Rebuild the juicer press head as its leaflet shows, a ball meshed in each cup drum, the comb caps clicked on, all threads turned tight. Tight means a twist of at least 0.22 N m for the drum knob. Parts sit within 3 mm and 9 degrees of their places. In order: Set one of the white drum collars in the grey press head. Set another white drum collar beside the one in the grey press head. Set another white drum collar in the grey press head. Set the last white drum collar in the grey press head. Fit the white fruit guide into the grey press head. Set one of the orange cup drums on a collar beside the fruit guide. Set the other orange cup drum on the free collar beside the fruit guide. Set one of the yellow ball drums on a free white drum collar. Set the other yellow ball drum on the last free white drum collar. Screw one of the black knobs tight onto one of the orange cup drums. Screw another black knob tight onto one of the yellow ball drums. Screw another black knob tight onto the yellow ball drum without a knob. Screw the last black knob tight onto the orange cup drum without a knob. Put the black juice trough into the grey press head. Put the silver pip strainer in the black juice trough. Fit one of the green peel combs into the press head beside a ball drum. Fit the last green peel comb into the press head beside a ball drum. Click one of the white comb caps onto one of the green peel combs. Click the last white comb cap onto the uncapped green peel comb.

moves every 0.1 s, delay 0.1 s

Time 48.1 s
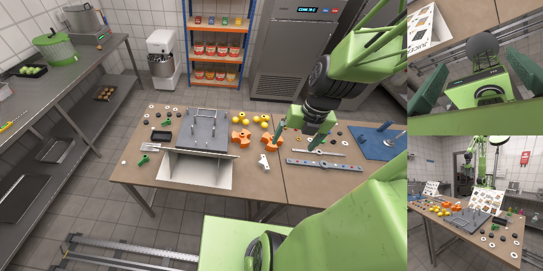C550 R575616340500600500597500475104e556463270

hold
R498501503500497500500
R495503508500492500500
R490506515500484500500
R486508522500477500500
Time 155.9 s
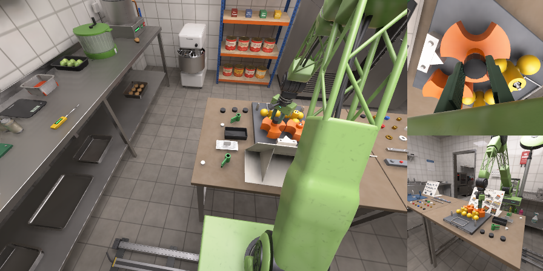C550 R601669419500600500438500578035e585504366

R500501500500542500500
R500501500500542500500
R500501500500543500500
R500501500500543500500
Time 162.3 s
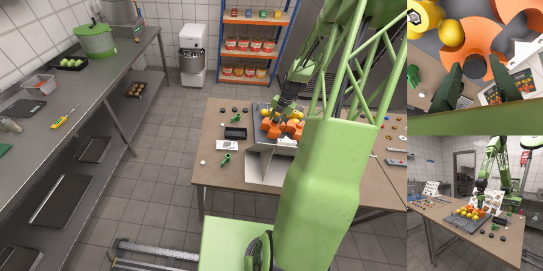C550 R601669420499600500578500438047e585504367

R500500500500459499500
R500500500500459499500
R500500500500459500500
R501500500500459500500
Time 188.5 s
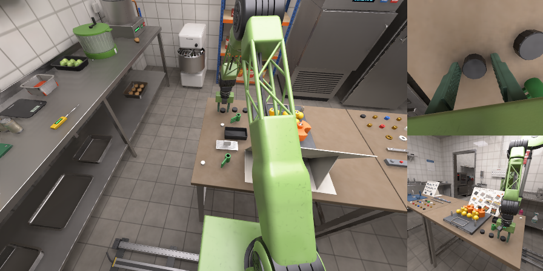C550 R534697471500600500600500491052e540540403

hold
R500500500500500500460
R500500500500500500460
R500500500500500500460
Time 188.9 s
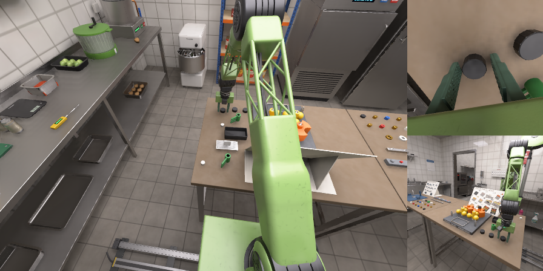C550 R534697471500600500600500491046e540540403

R500500500500500500460
hold
hold
R500498500
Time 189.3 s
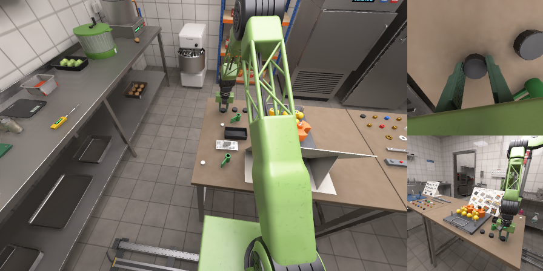C550 R534697471500600500600500491034e540540403

R500492500
R501484500500498500500
R510476497500490500500
R520472493500480500500
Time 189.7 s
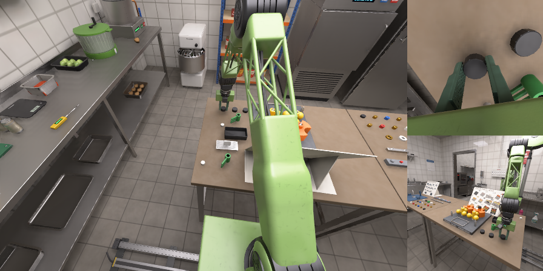C550 R535692471500600500600500494034e541538401

R528473489499471500500
R531477487499466500500
R533481487500464500500
R533483487500464500500
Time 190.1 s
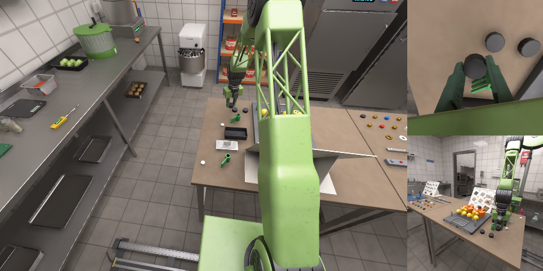C550 R547681466500600500593500537034e548529395

R533485488500464500500
R533486488500464500500
R533486487500464500500
R533486487500465499500
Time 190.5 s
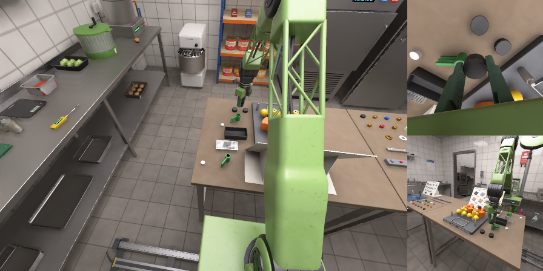C550 R561675461500600500561500579034e557522390

R533488487499465499500
R533489488499464500500
R533489488500464500500
R533489487500464500500
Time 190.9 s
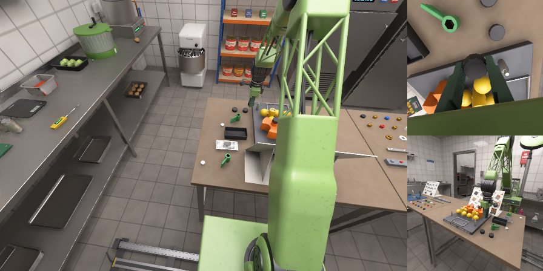C550 R575670456500600500513500599034e566517384

R533490487500464500500
R533491488500464500500
R533491487500464499500
R532492488500465499500
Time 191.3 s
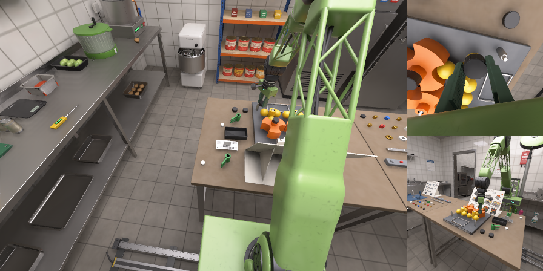C550 R589665450500600500461500592034e575513379

R530494489500468500500
R527496490500471500500
R519499492500478500500
R512502495500486500500
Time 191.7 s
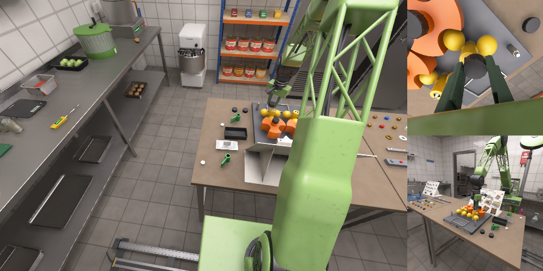C550 R601663446500600500424500565034e582510375

R506502498
R502500500500498500500
hold
hold
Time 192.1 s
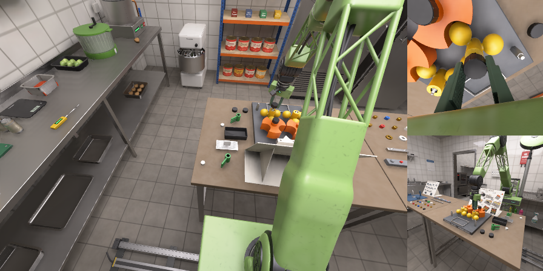C550 R604664445500600500419500558034e585510374

R500502500500498500500
R500503499500495500500
R501504499500493500500
R501504499500492500500
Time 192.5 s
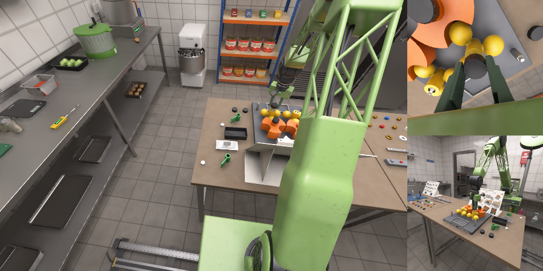C550 R604664445500600500417500555034e585511374

R501506500500494500500
R500508500500496500500
R500509500
R500508500
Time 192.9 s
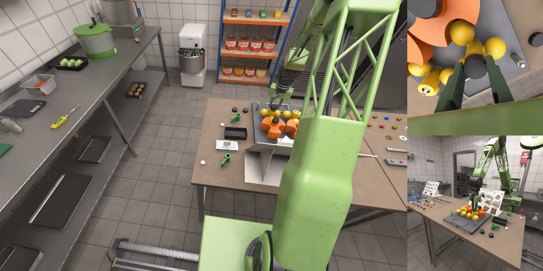C550 R604667444500600500412500548034e585512376

R500505500
hold
hold
R500501500500517500500
R500501500500534500500
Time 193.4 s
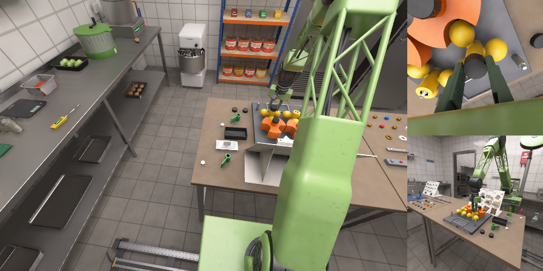C550 R604669444500600500412500547034e585513377

R499501500500541500500
R499501500500542500500
R499501500499543500500
R499501500499543500500
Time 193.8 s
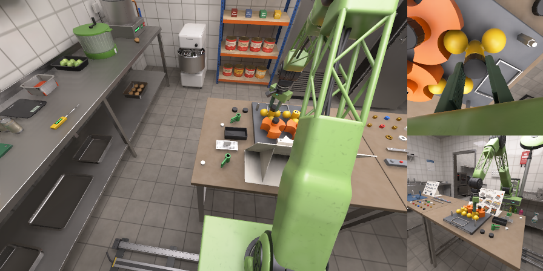C550 R604669444500600500449500586034e585513377

R499501500500542500500
R499501500500542500500
R499501500500542500500
R499501500500542500500
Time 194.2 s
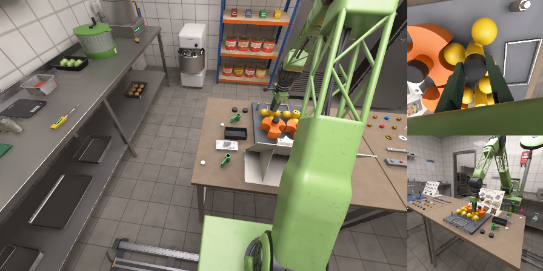C550 R604669444500600500508500600034e585513377

R499501500500543501500
R499501500500543501500
R499501500500542500500
R499501500500542500500
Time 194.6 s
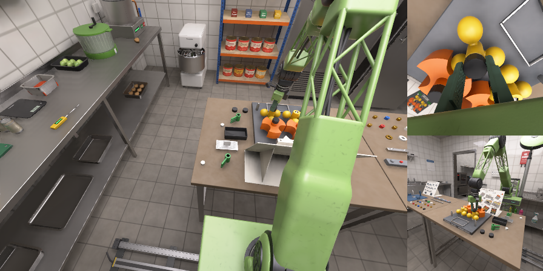C550 R604669444500600500565500576034e585513377

R499501500500542501500
R499501501500542501500
R499501501500542500500
R499501501500543500500
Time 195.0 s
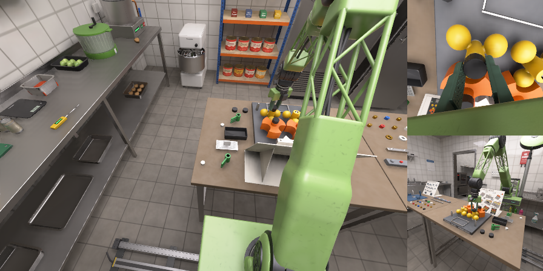C550 R604669444500600500595500533034e586513377

R499501501500543501500
R499501501500542501500
R499501501500542500500
R499501501500542500500
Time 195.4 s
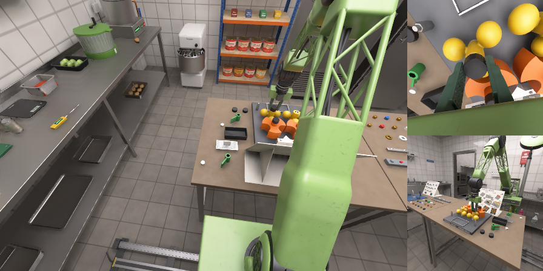C550 R604669444500600500593500464034e586513377

R499501501501542501500
R500501501501543501500
R500501501500543500500
R499501501500542500500
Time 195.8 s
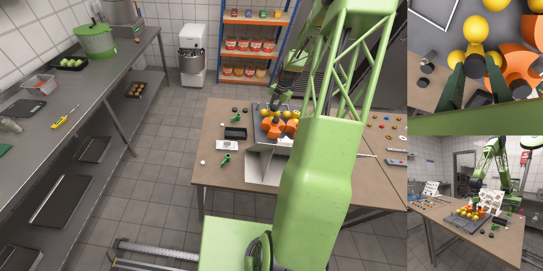C550 R604669444500600500555500417034e586513377

R499501501501542501500
R500501501501542500500
R500501500500542500500
R500501501501542500500
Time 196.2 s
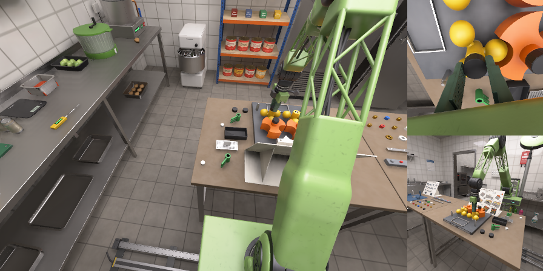C550 R604669444500600500497500400034e585513377

R500501500501542500500
R500501500500542500500
R500501500500542500500
R500501500501542500500
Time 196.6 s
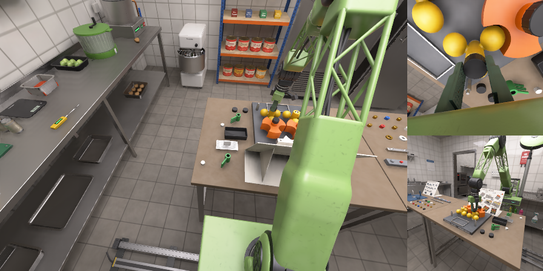C550 R604669444500600500439500421034e585513377

R500501500501542500500
R500501500500542500500
R500501500500542500500
R500501500500537500500
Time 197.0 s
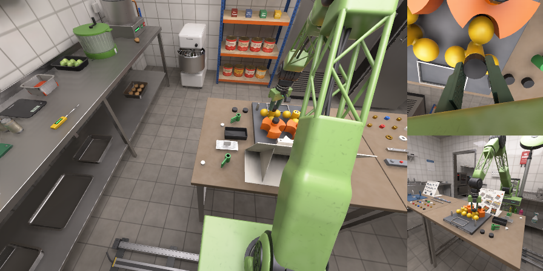C550 R604669444500600500404500471034e586513377

R500501500500521500500
hold
hold
R500501500500500500512
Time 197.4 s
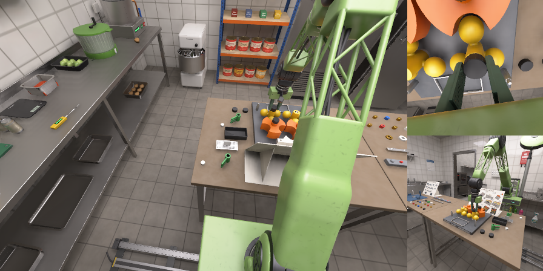C550 R604669444500600500400500505034e586513377

hold
hold
hold
R500500500500499500500
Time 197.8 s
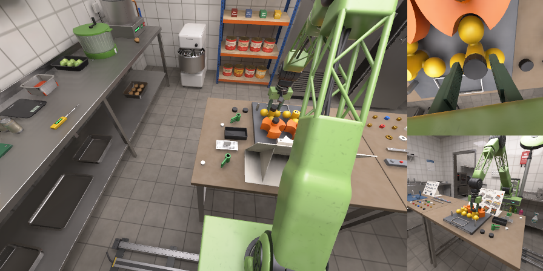C550 R604669444500600500400500505046e586514377

R500500500500488500500
R500500500500472500500
R500500500500461500500
R500500500500459500500
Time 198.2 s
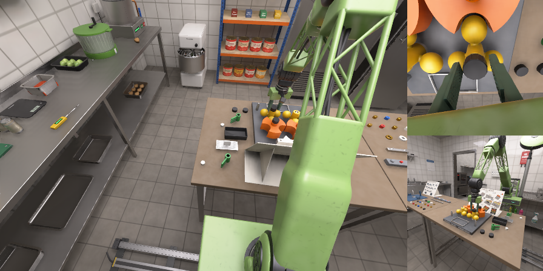C550 R604669444500600500401500485046e586514377

R500500500500459500500
R500500500500459500500
R500500500500459500500
R500500500500459500500
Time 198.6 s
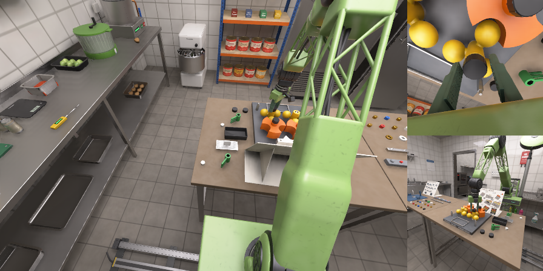C550 R604669444500600500428500431046e586514377

R500500500500459500500
R500500500500459500500
R500500500500459500500
R500500500500459500500
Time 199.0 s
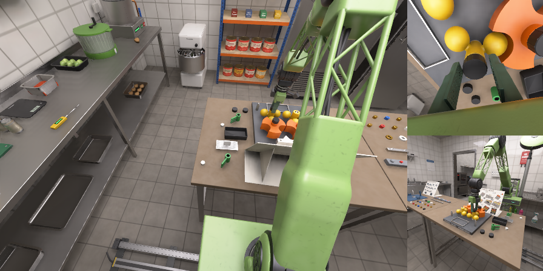C550 R604669444500600500480500402046e585514377

R500500500500459500500
R500500500500459500500
R500500500500459500500
R500500500500459500500
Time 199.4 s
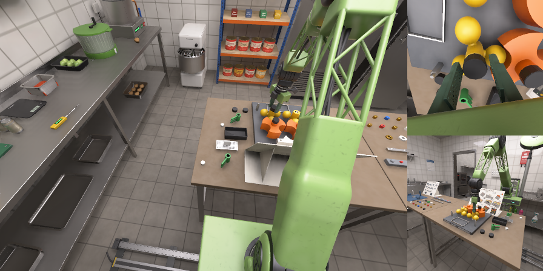C550 R604669444500600500540500408046e586513377

R500500500500459500500
R500500500500459500500
R500500500500459500500
R500500500500459500500
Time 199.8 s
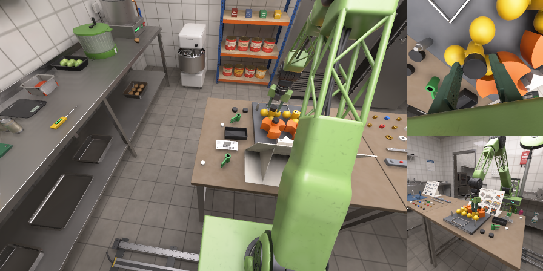C550 R604669444500600501585500448046e586513377

R500500500500459500500
R500500500499459500500
R500500500499459500500
R500500500500459500500
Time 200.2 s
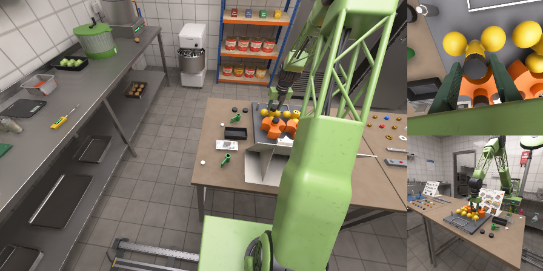C550 R604669444500600500600500498046e586514377

R500500500500460500500
R500500500500460500500
R499500500500459500500
R500500500500459500500
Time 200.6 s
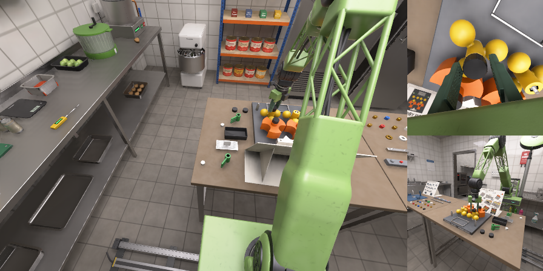C550 R604669444500600500579500562046e586514377

R500500500500459500500
R500500500500459500500
R500500500500459500500
R500500500500459500500
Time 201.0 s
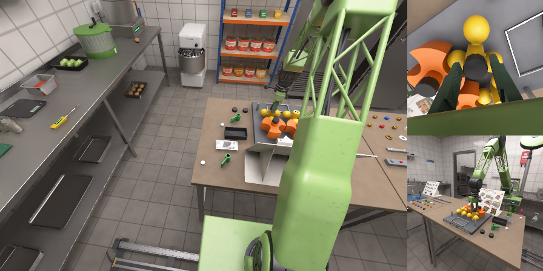C550 R604669444500600499529500596046e586514377

R500500500500459500500
R500500500500459500500
R500500500500459500500
R500500500500459500500
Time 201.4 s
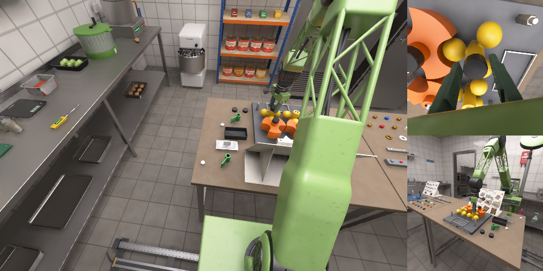C550 R604669444500600500469501595046e585514377

R500500500500459500500
R500500500500461500500
R500500500500474500500
R500500500
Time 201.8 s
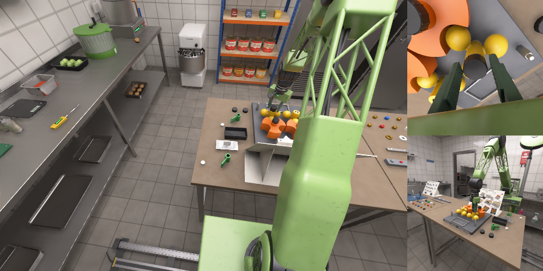C550 R604669444500600500421501561046e585514377

hold
hold
R500500500500500500460
R500500500500500500460
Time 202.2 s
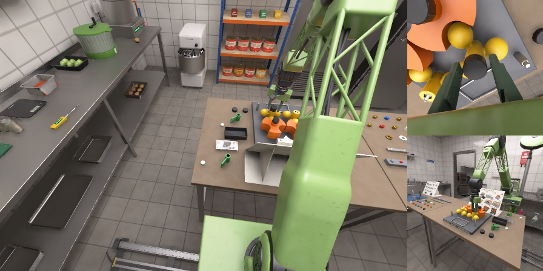C550 R604669444501600500416501554046e585514377

R500500500500500500460
R500500500500500500462
hold
hold
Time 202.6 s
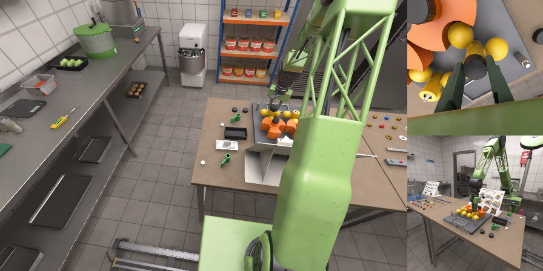C550 R604669444500600500416500554035e585514377

R500499500500502500500
R500499500500515500500
R500499500500531500500
R500499500500539500500
